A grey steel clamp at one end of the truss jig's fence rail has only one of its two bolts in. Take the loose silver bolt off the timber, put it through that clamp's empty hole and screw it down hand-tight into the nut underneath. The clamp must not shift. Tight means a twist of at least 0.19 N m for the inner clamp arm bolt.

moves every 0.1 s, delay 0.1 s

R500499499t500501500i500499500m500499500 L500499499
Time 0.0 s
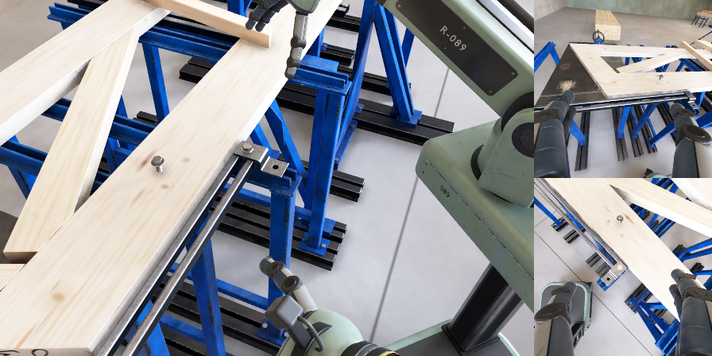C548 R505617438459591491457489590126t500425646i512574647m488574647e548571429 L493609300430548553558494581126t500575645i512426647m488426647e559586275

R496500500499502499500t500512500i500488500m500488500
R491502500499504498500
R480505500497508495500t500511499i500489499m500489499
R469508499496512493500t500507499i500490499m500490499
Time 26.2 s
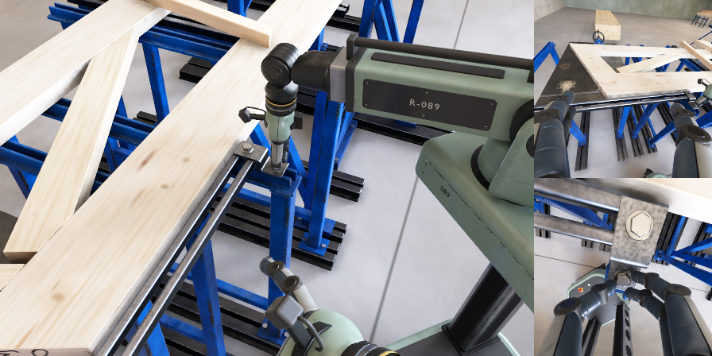C548 R510681428500600500508500600015t500482645i512519647m488510643e532616417 L493609300430548553558495581126t500575645i512426647m488426647e559586275

Rm500505503
R500499499m500504502
hold
Rm500502500
R500499499
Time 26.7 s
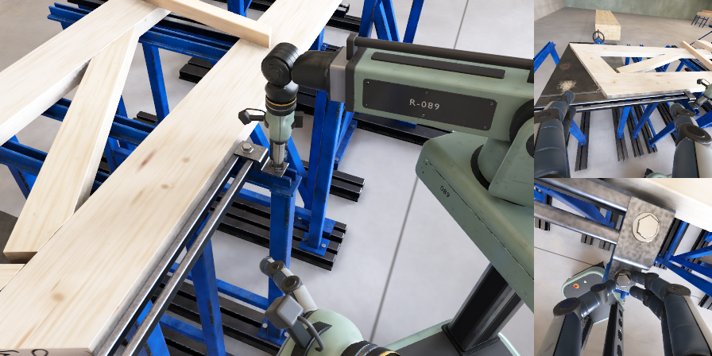C548 R510681428500600500503500600019t500482645i512519647m488517647e532616417 L493609300430548553558495581126t500575645i512426647m488426647e559586275

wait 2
R500500499t500505500i500494500m500495500
hold
R500500499500502500500t500505500i500494499m500495500
R500500498500505500500t500500499i500493499m500495500
R499500498500520500500t500505498i500494498m500498499
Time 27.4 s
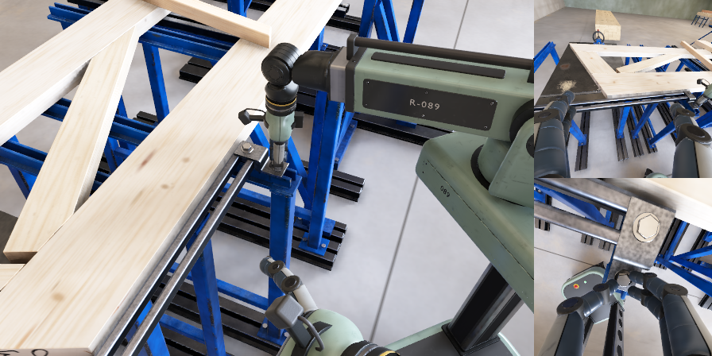C548 R510681428500600500503500600013t500485646i512517648m488514647e532616417 L493609300430548553558495581126t500575645i512426647m488426647e559586275

R499500497499537500500t500510496i500490497m500495498
R499500496499552500500t500514494i500488495m500493496
R498500496499561500500t500512495
R498500497500564500500t500512495i500486495m500495498
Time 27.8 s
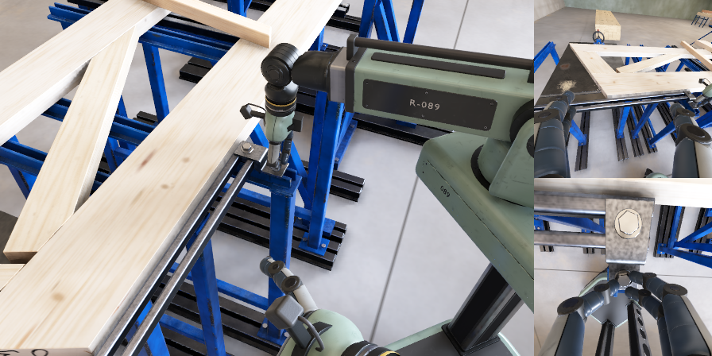C548 R510681427500600500537500593008t500487645i512516648m488509645e532616416 L493609300430548553558495581126t500575645i512426647m488426647e559586275

R498501498500561500500t500510496i500484494
R499501499500544500500
hold
R500500499
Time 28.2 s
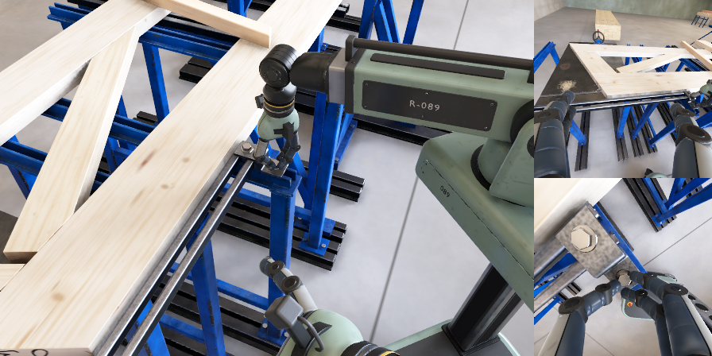C548 R509681427500600501588500548005t500488644i512517648m488504643e531616416 L493609300430548553558495581126t500575645i512426647m488426647e559586275

hold
hold
R501500499499493500500t500507497i500488496
R501500500499484500500t500502499i500496499
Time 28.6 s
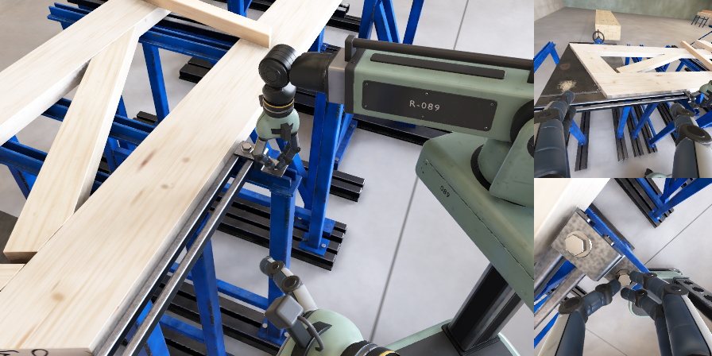C548 R509681427500600501591500542005t500488644i512517648m488504643e531616416 L493609300430548553558495581126t500575645i512426647m488426647e559586275

R502500500500469500500t500499500i500501500m500501500
R502500501500456500500t500496500i500503500m500504500
R502500502500446500500t500496500i500504500m500505500
R502500502500443500500
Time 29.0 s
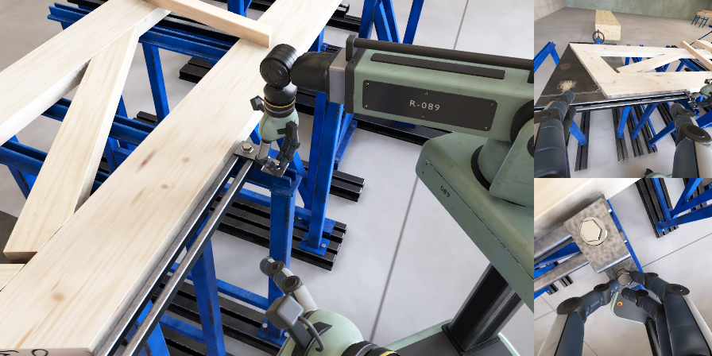C548 R509681427500600500569500573009t500486644i512519648m488505643e531616416 L493609300430548553558495581126t500575645i512426647m488426647e559586275

R502500502500444500500
R502499502500450500500t500498501i500499500m500505502
R501499502500466500500t500498501i500498499m500507503
R500499501500483500500t500498501i500497499m500507503
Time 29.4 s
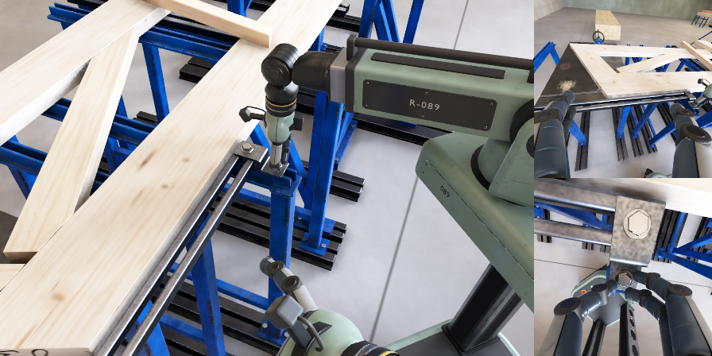C548 R510681428500600500512500599015t500483645i512521648m488510644e532617416 L493609300430548553558495581126t500575645i512426647m488426647e559586275

Rt500498500m500506502
R500499499
Rt500499500
Rt500504500i500494499m500496500
Ri500494500
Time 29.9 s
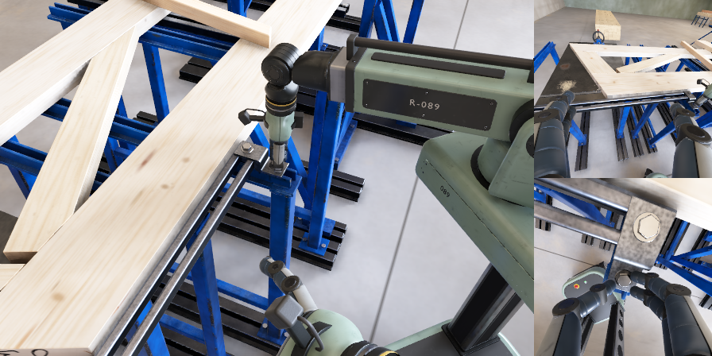C548 R510681428500600500503500600019t500481645i512519647m488517646e532617417 L493609300430548553558495581126t500575645i512426647m488426647e559586275

Rt500504500i500498500
R500500499500501500500t500504500i500500499m500496500
R500500499500505500500t500501500i500498499m500501500
R500500499500520500500t500504498i500493498m500498499
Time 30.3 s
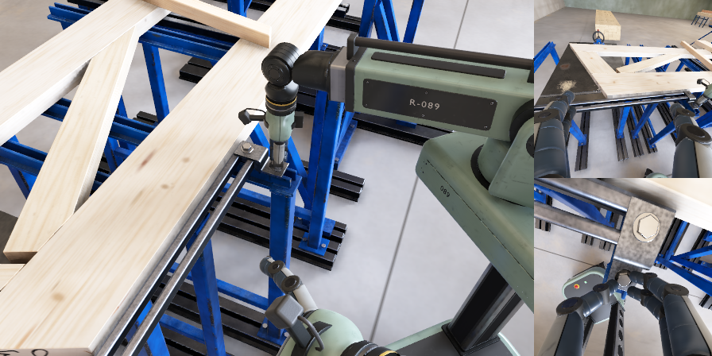C548 R510681428500600500504500600012t500485645i512517647m488513646e532616417 L493609300430548553558495581126t500575645i512426647m488426647e559586275

R499500498500537500500t500508496i500489497m500495497
R499500497500552500500t500506498i500492498m500496499
R498500497500560500500t500504499i500494499m500499500
R498500497500563500500t500505498i500492498m500500501
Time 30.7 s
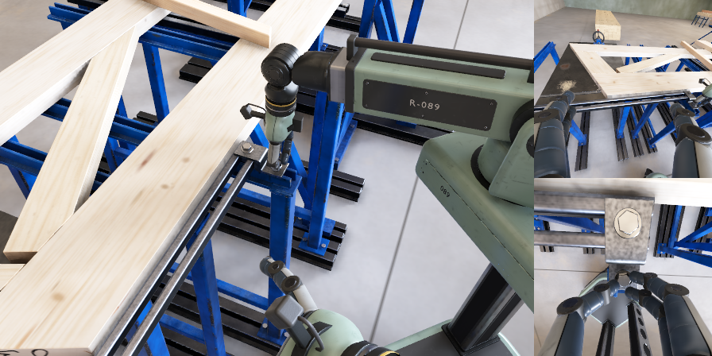C548 R510681427500600500538500593009t500487645i512517647m488509644e532616416 L493609300430548553558495581126t500575645i512426647m488426647e559586275

R498500498500561500500t500506497i500491497m500499499
R498500498500543500500t500508497i500490497m500497499
R499500499499523500500t500509496i500489496
Rt500510496i500488496m500497499
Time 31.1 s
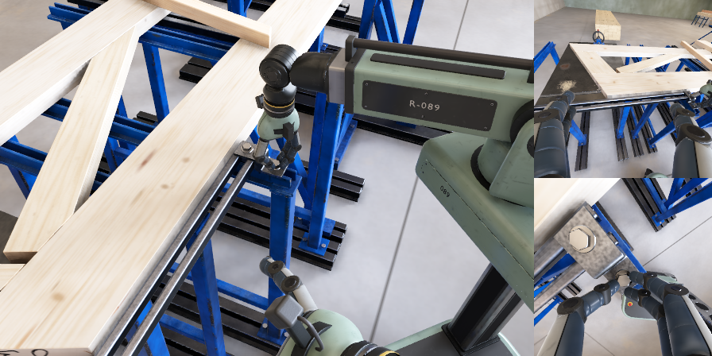C548 R509681427500600501588500547009t500487645i512516647m488508644e531617416 L493609300430548553558495581126t500575645i512426647m488426647e559586275

Rm500497499
R500500499500500500500t500511496i500487496m500497499
hold
hold
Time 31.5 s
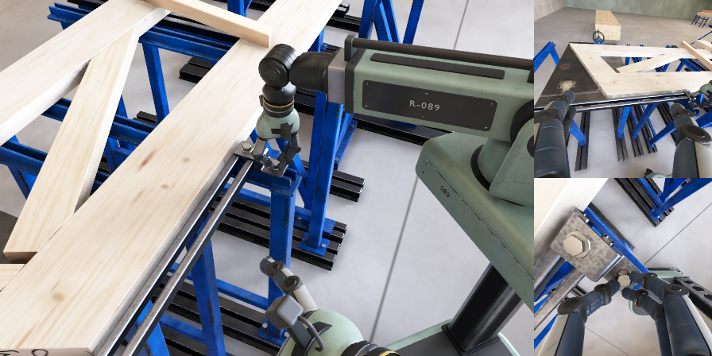C548 R509681427500600500591500541006t500487645i512517647m488505643e531616416 L493609300430548553558495581126t500575645i512426647m488426647e559586275

R500499500500500500500i500485495
hold
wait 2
R501500500500492500500t500509496i500487496m500499500
R502500500500483500500t500504499i500495499
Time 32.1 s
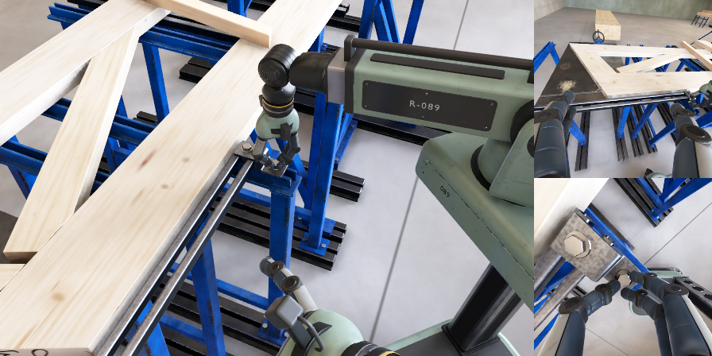C548 R509681427500600500591500541005t500488645i512517647m488504643e531616416 L493609300430548553558494581126t500575645i512426647m488426647e559586275

R502500500500468500500t500499500i500501500m500501500
R502500501499456500500t500497500i500503500m500504500
R502500501499446500500t500496500i500505500m500506501
R502500502500443500500
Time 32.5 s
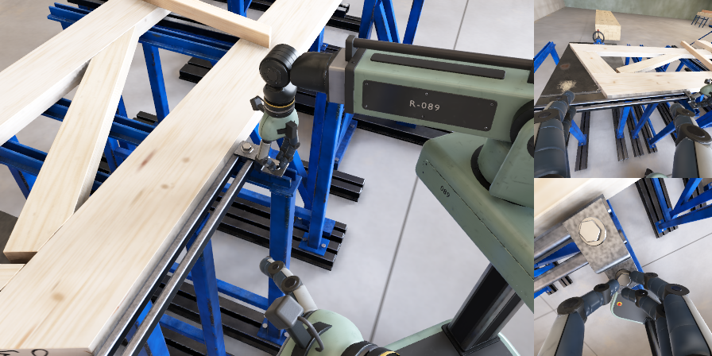C548 R509681427500600500569500573009t500486645i512518647m488505643e531616416 L493609300430548553558495581126t500575645i512426647m488426647e559586275

R502499502500444500500t500498500m500503500
R501499502500450500500t500498500i500498499m500506501
R501499501500466500500t500498500m500507502
Rm500507502
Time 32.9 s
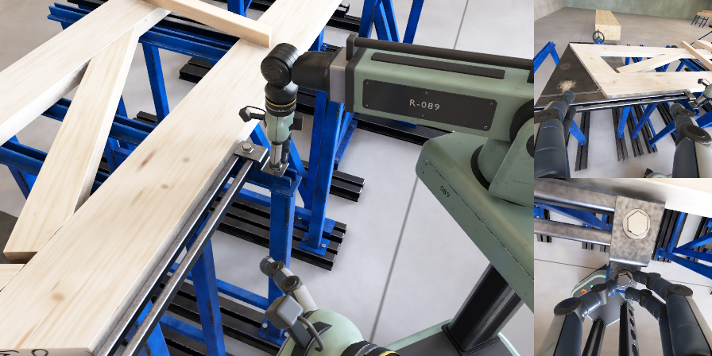C548 R510681428500600500512500599016t500483645i512520647m488511644e532617417 L493609300430548553558495581126t500575645i512426647m488426647e559586275

R500499500i500498500m500505502
R500499500500499500500
Rm500502501
hold
Rt500504500i500494500m500496500
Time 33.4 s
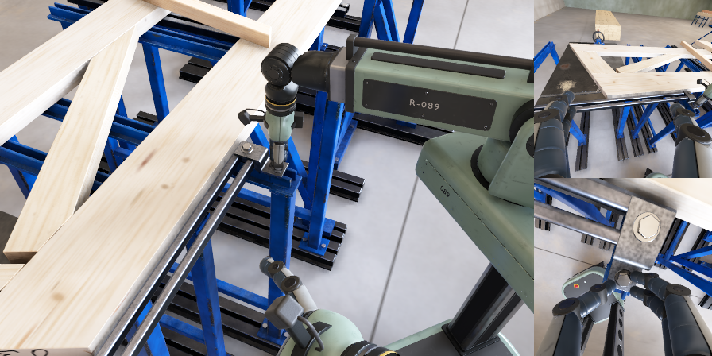C548 R510681428500600500503500600019t500482645i512518647m488517646e532617417 L493609300430548553558495581126t500575645i512426647m488426647e559586275

hold
Rt500504500m500495500
R500500499500501500500t500504500i500499499m500495500
R500500499500505500500t500502499i500495498m500499499
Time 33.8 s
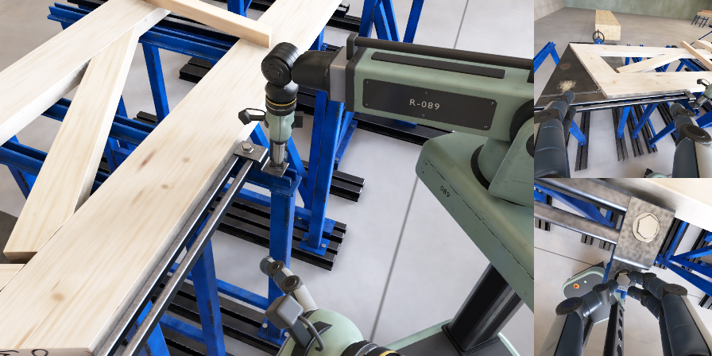C548 R510681428500600500503500600013t500485645i512516648m488513647e532616417 L493609300430548553558495581126t500575645i512426647m488426647e559586275

R500500498500520500500t500507497i500491497m500496498
R499500498500537500500t500509496i500488496m500495497
R499500497500552500500t500508497i500490497
R498500497500560500500t500508497i500489496
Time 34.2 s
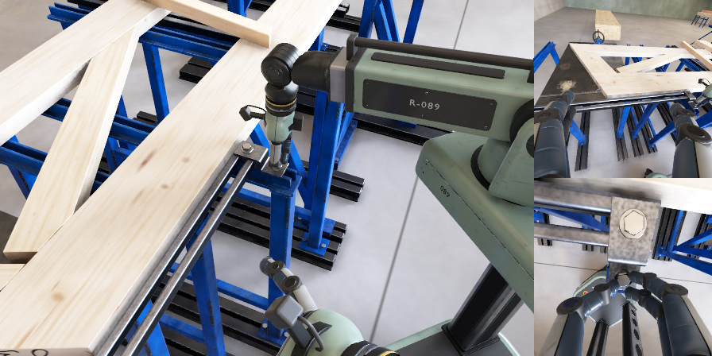C548 R510681428500600500530500596009t500486645i512516647m488508644e532616416 L493609300430548553558495581126t500575645i512426647m488426647e559586275

R498500497500564500500t500509496i500487495m500498499
R497500498500561500500t500510495m500498499
R498500498500543500500i500486495m500498499
R499500499500523500500t500510496m500498500
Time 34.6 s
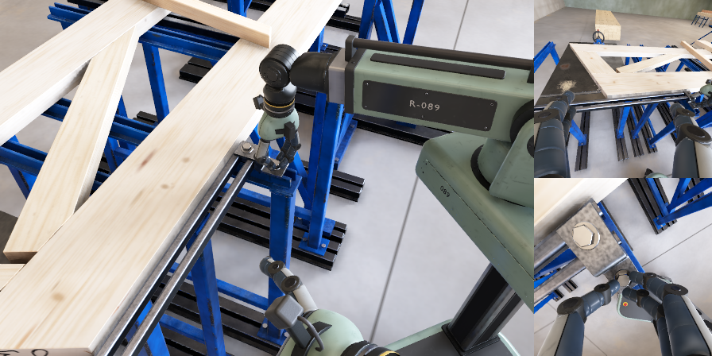C548 R509681427500600501585500552007t500487644i512516647m488506643e531617416 L493609300430548553558495581126t500575645i512426647m488426647e559586275

hold
hold
hold
R501499500499492501500t500507497i500489496
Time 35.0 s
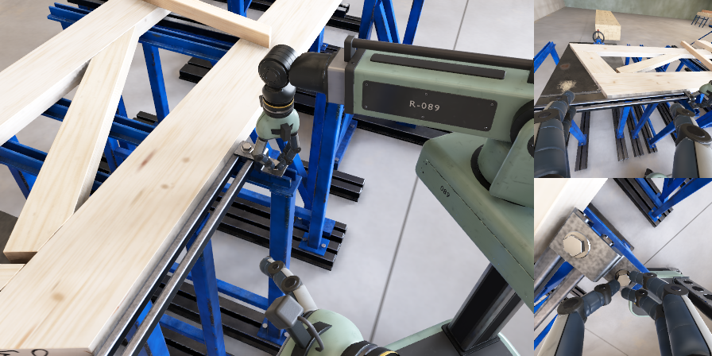C548 R509681427500600501591499541006t500487644i512516647m488504643e531617416 L493609300430548553558495581126t500575645i512426647m488426647e559586275

R501499500499483500500t500502499i500496499
R502499500500468500500t500499500i500501500m500501500
R502500501500456500500t500497500i500504500m500504500
R502500501500446500500t500496500
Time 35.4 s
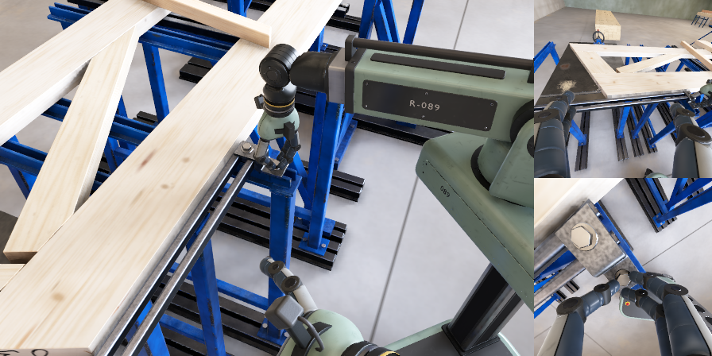C548 R509681427500600500583500556006t500487644i512517647m488504643e531616416 L493609300430548553558495581126t500575645i512426647m488426647e559586275

R502500502500443500500
R501499502500444500500i500501500
R501499502500450500500i500499500m500506502
R501499501500466500500t500499501m500508503
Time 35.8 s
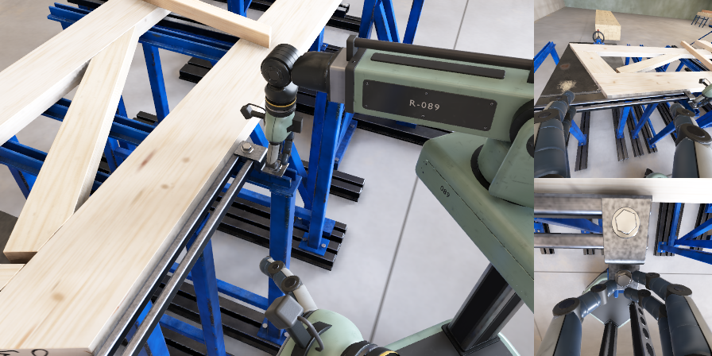C548 R510681428500600500525500597014t500483644i512520647m488508643e532617416 L493609300430548553558495581126t500575645i512426647m488426647e559586275

Rm500508503
R500499500t500499501i500499500
R500499500500499500500m500503501
Rt500499500
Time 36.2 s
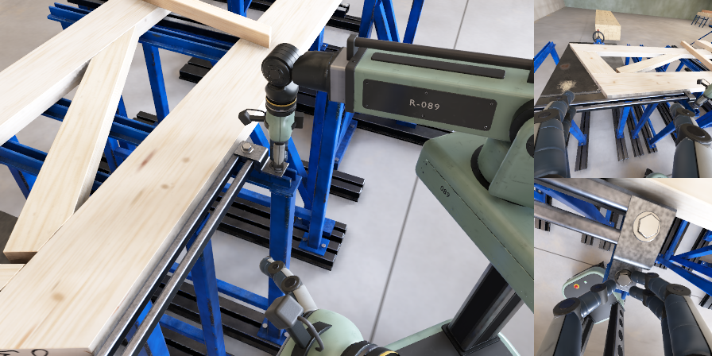C548 R510681428500600500503500600019t500482645i512519647m488516646e532617417 L493609300430548553558495581126t500575645i512426647m488426647e559586275

hold
Rt500505500i500494499m500495500
Rt500505500m500495500
Rt500505500i500494500m500495500
R500500499500501500500i500499500m500498500
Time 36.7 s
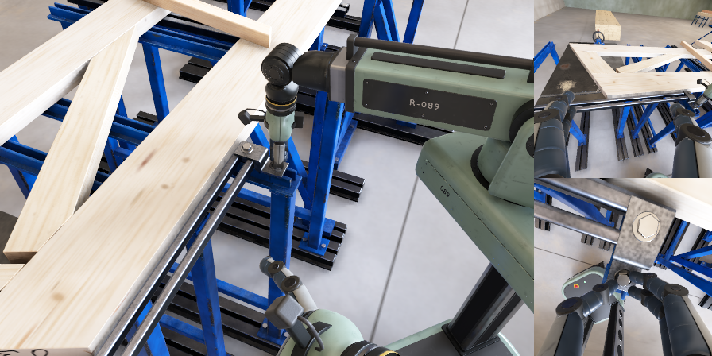C548 R510681428500600500503500600013t500485646i512516647m488513647e532617417 L493609300430548553558495581126t500575645i512426647m488426647e559586275

R500500499500505500500t500505498i500495498m500497499
R499500498500520500500t500509496i500491496m500494497
R499500498500537500500t500512494i500488495m500492496
R499500497500552500500t500509496i500490496m500495498
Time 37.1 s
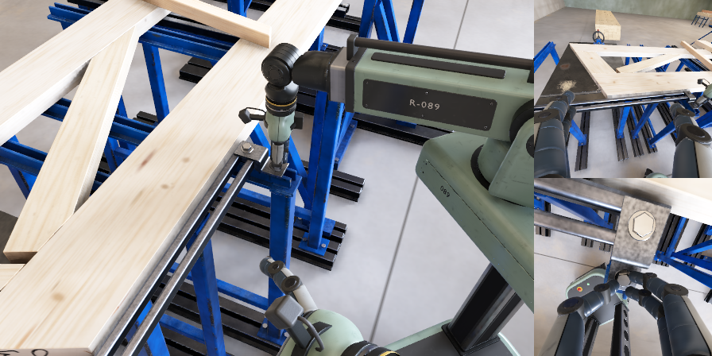C548 R510681428500600500516500599009t500487645i512516647m488509645e532617417 L493609300430548553558495581126t500575645i512426647m488426647e559586275

R498500497500560500500t500505498i500492497m500500501
R498500498500564500500t500503499i500492498m500503502
R497500498499561500500
R498499499500543500500t500505498m500501500
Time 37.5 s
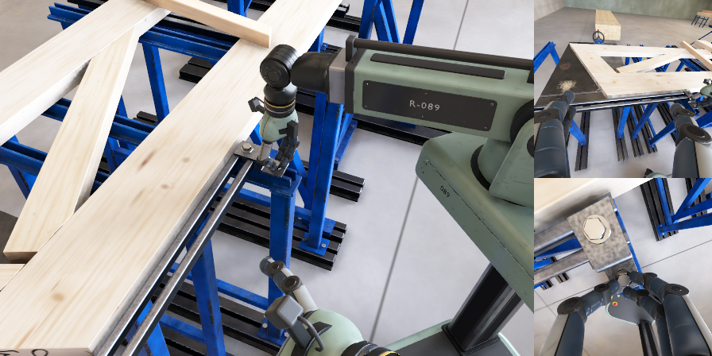C548 R509681427500600500575500566008t500486645i512516647m488507645e531617416 L493609300430548553558495581126t500575645i512426647m488426647e559586275

R499500499500523500500t500507497i500491497m500499499
Rt500509497i500490497m500498499
Rt500504499i500493498m500501501
Rt500506498i500492497m500501500
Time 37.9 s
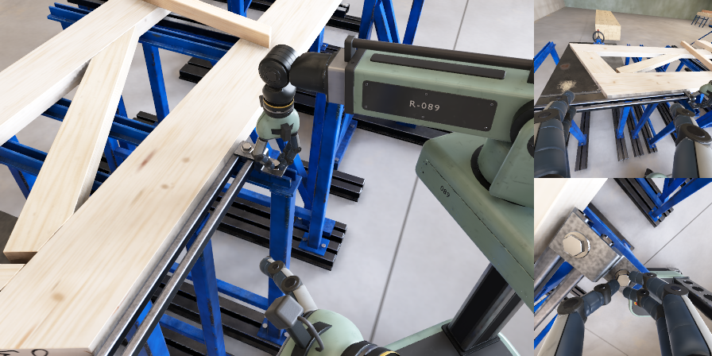C548 R509681427500600500591500541007t500487645i512516647m488507644e531617416 L493609300430548553558495581126t500575645i512426647m488426647e559586275

R500500500499498500500t500505498i500493498m500501500
R500499500499492500500t500502499i500498499m500499499
R501499500500483500500t500499500i500501500m500500499
R502499500500469501500t500497500i500503500m500503500
R502499501500456501500t500496500i500504500m500504500
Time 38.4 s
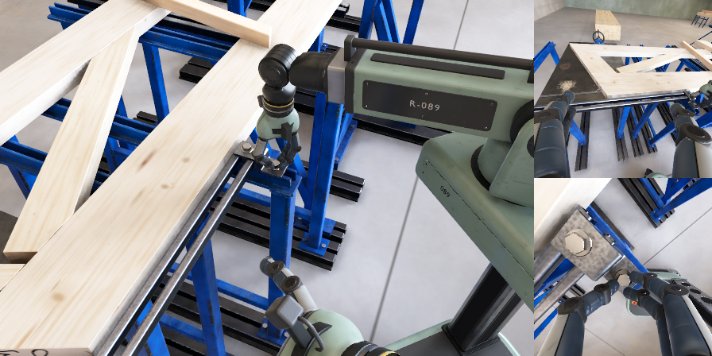C548 R509681427500600500588500548009t500486645i512517647m488507644e531617416 L493609300430548553558495581126t500575645i512426647m488426647e559586275

R502499502500447500500i500503500
R502499502500443500500i500500499m500506501
R502499502500444500500t500499500i500498500m500506502
R501499502500450500500t500499500i500498500m500506502
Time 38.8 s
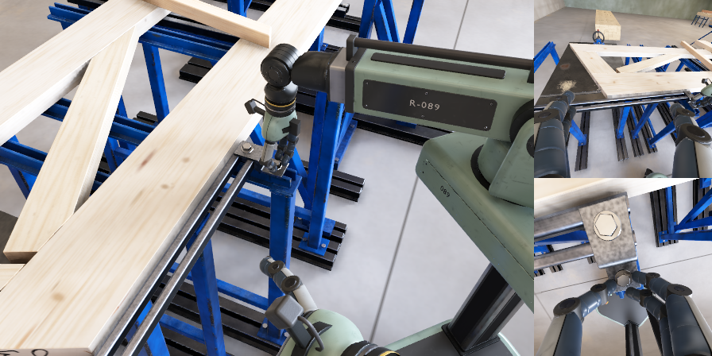C548 R509681428500600500548500588016t500482645i512520647m488511644e532617416 L493609300430548553558495581126t500575645i512426647m488426647e559586275

R501499501500466500500
hold
hold
R500500500500499500500
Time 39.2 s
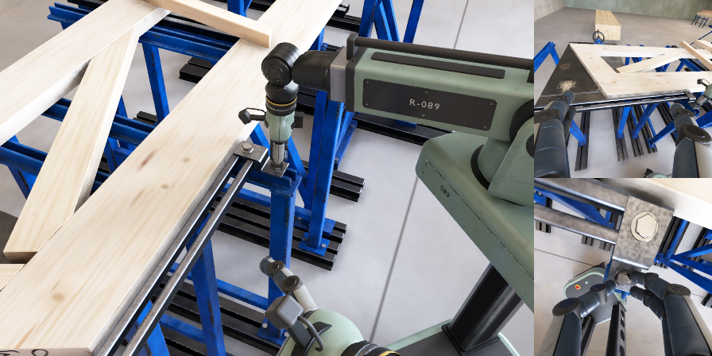C548 R510681428500600500504500600019t500481645i512518647m488517646e532617417 L493609300430548553558495581126t500575645i512426647m488426647e559586275

Rm500501500
hold
R500499499t500504500i500494499m500496500
Ri500494499
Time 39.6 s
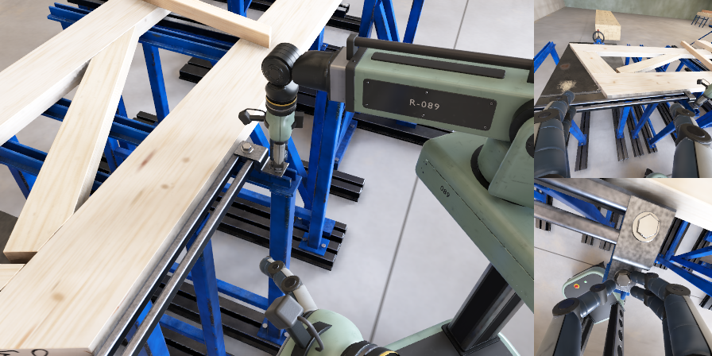C548 R510681428500600500503500600019t500481645i512518647m488517646e532617417 L493609300430548553558495581126t500575645i512426647m488426647e559586275

Rt500504500i500495500
R500500499500501500500t500504500i500501500m500496500
R500500499500505500500t500501500i500499499m500499500
R499500498500520500500t500504498i500495498m500498499
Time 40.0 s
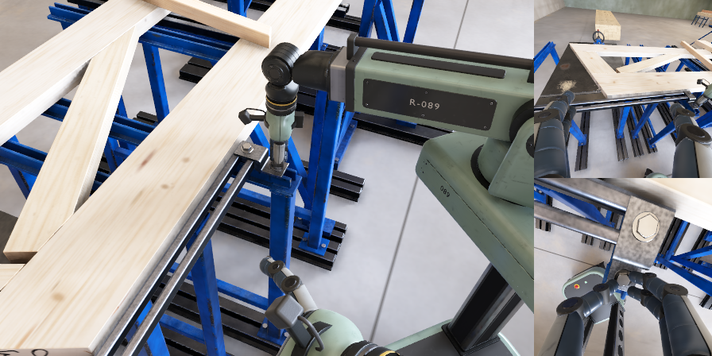C548 R510681428500600500504500600013t500485646i512516647m488513646e532617417 L493609300430548553558495581126t500575645i512426647m488426647e559586275

R499500498500537500500t500508496i500490497m500495498
R498500497500552500500i500491497
R498500497500560500500t500504499i500493499m500499500
R498500497500564500500t500503499i500493498
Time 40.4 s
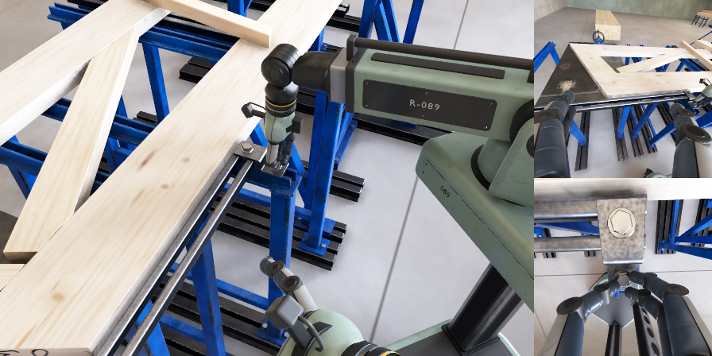C548 R510681427500600500546500589009t500487645i512516647m488508645e532617416 L493609300430548553558495581126t500575645i512426647m488426647e559586275

R497500498500561500500t500504499m500501500
R498500499500543500500t500506497i500492497m500500499
R499500499500523500500t500507497i500491497m500498499
Rt500508496i500490496m500497499
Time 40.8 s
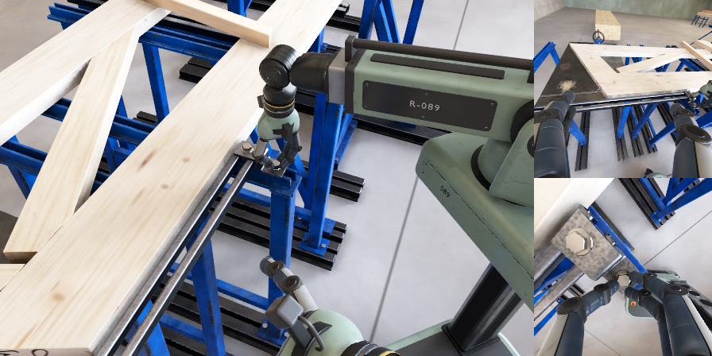C548 R509681427500600500588500547009t500486645i512516647m488509645e531617416 L493609300430548553558495581126t500575645i512426647m488426647e559586275

Rt500504499i500493498m500501501
Rt500505498i500492497m500501500
R500499500499498500500t500504498i500493498m500501500
R500499500499492500500t500502499i500498499m500499499
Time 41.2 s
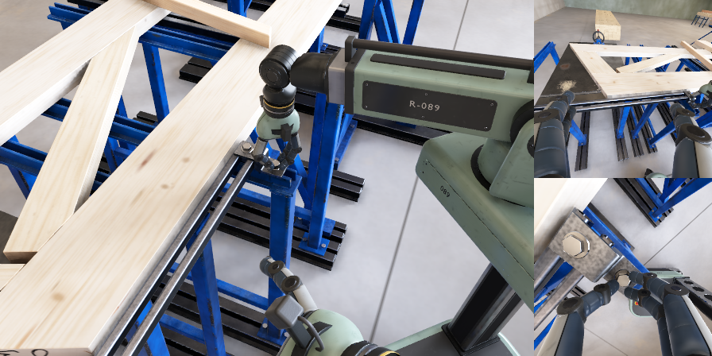C548 R509681427500600501591500541009t500486645i512516647m488509644e531617416 L493609300430548553558495581126t500575645i512426647m488426647e559586275

R501499500500484500500t500499500i500501500m500500499
R501499500500469500500t500497500i500503500m500502500
R502499501500456500500
R502499501500446500500
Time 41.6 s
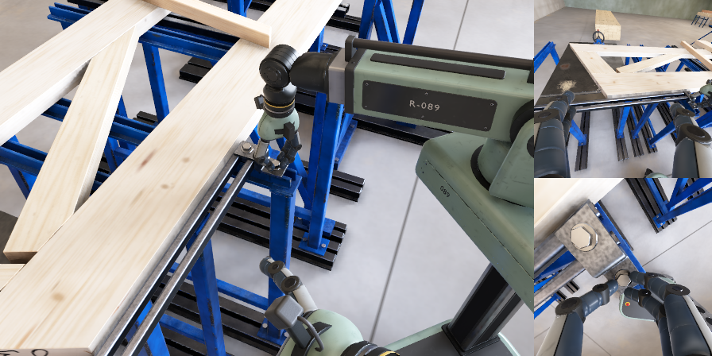C548 R509681427500600500579500561012t500484645i512518647m488509644e531617416 L493609300430548553558494581126t500575645i512426647m488426647e559586275

R502499502500443500500t500499500i500499500m500505501
R502499502500445500500t500498501i500499500m500506502
R501499502500450500500m500506502
R501499501500466500500
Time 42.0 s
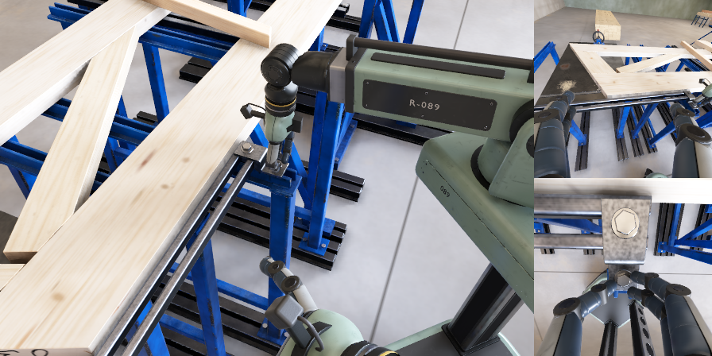C548 R510681428500600500533500594016t500483645i512518647m488513645e532617417 L493609300430548553558495581126t500575645i512426647m488426647e559586275

hold
Rm500502501
R500499500500499500500
hold
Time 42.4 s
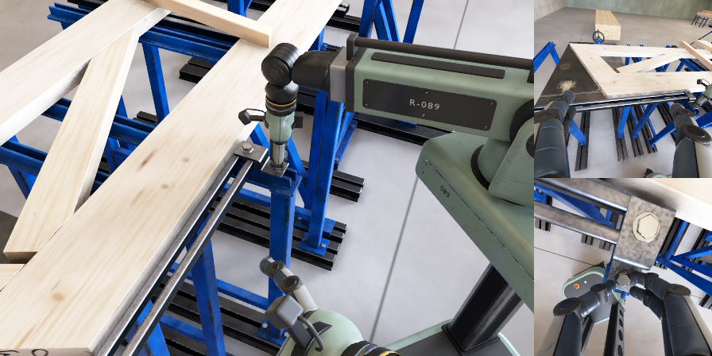C548 R510681428500600500503500600019t500482646i512518647m488517647e532617417 L493609300430548553558495581126t500575645i512426647m488426647e559586275

hold
R500500499t500505500i500495500m500495500
R500500499500501500500
R500500499500502500500t500505500i500495500m500494500
R500500499500505500500t500501499i500498499m500499499
R500500498500519500500t500506497i500494497m500497498
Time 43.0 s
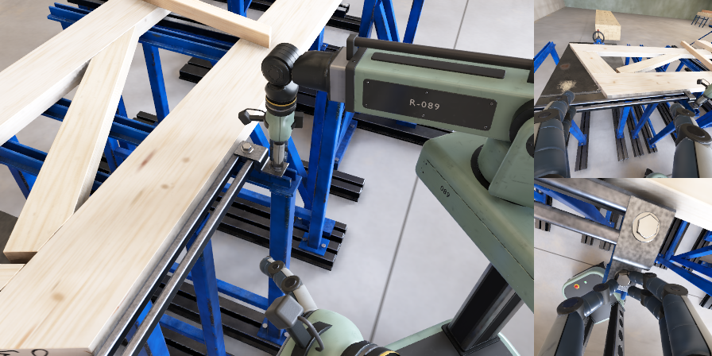C548 R510681428500600500504500600013t500485646i512516647m488513647e532617417 L493609300430548553558495581126t500575645i512426647m488426647e559586275

R499500498500537500500t500510495i500491496m500494497
R499500497500552500500t500513495i500488496m500492497
R498500497500560500500
R498500498500563500500t500507498i500491497m500499500
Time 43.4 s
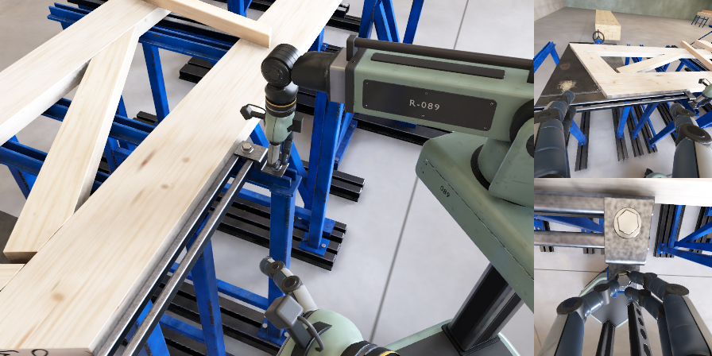C548 R510682428500600500538500593008t500487645i512516647m488508644e532617416 L493609300430548553558495581126t500575645i512426647m488426647e559586275

R498500498500561500500t500507497i500489496
R498500499500544500500t500509496i500488496m500501500
Rt500510495i500487495m500499499
hold
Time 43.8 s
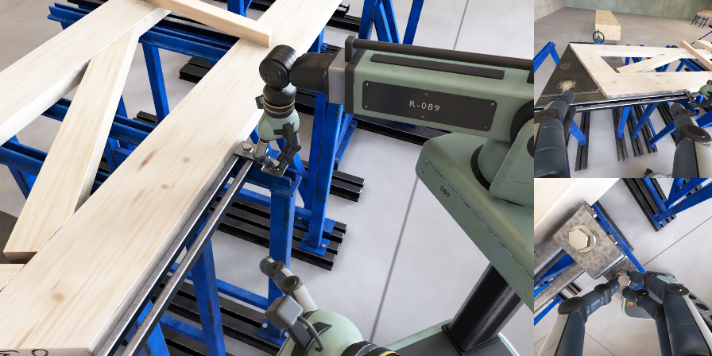C548 R509682427500600501588500547007t500487645i512517647m488506644e531617416 L493609300430548553558495581126t500575645i512426647m488426647e559586275

Rt500511495i500486495m500498499
Rt500509497i500487496m500499501
R501499500499499500500t500507497i500490497m500499500
R501499500499493500500t500503499i500497499m500501500
R501499500500484500500t500499500i500501500m500502500
